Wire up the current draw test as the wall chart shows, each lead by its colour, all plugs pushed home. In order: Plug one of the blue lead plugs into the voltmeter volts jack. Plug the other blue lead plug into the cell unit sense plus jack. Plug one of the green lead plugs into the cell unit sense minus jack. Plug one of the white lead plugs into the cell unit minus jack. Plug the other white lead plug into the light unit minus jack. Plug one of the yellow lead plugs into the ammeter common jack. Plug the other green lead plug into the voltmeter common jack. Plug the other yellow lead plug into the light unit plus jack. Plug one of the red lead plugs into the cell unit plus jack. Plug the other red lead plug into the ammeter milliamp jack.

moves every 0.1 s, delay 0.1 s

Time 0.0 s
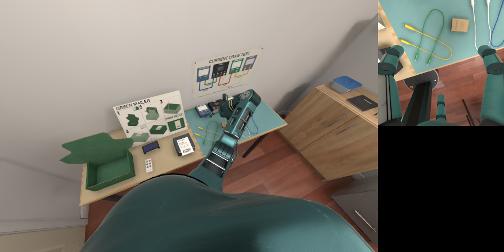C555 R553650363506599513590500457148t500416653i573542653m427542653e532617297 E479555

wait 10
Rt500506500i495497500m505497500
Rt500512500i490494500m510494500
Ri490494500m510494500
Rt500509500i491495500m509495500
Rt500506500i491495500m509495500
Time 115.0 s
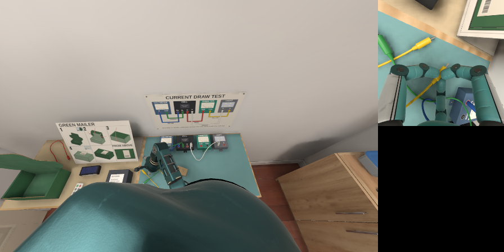C554 R438701317460587530518476595008t500487636i507504635m487508636e496645260 E531554

R511476471493529495500t500507494m509491490
R517474469492531495500t500508493i498499499m510490489
R525475467491532495500t500509493i496498499m511489489
R532477467490532495500i495498498m512489488
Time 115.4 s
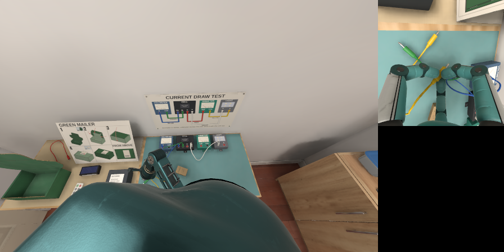C554 R444691305481592533555482582008t500487636i508505635m487508635e501648249 E531554

R539480468490532494500m512489488
R544483471491532493500m511489489
R546486476492532493500m511489489
R547489482493532493500i496498498m511489488
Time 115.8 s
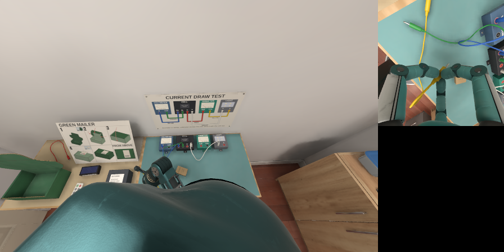C554 R463682291504597523587485547008t500487636i508505635m487508635e511648235 E531554

R547492488494532492500m511489488
R546495492495532491500m511489488
R546498497496533491500m511489488
R547500500497533491500m511489488
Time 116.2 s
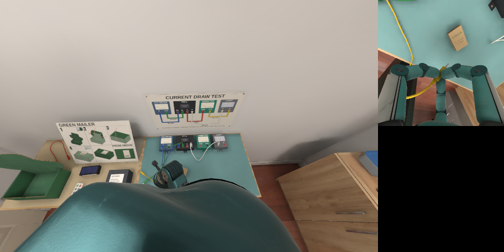C554 R481680287520597511597479510008t500487636i508505635m487508635e513647229 E531554

R549501503498532491500m511489488
R550501505499532491500m511489488
R554501506500532490500i497498499m511489489
R558501505500532490500m511488488
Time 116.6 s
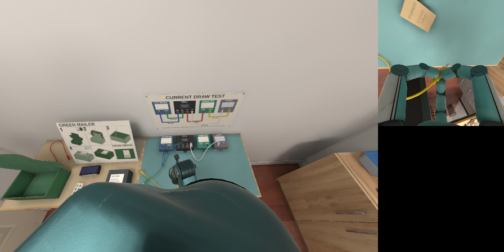C554 R505680287534594493585466461008t500487636i508505635m487508635e509647225 E531554

R563499503500531490500m511488488
R566497500501530491500m511488488
R568496498502528491500m511488488
R568495497503527492500m511488488
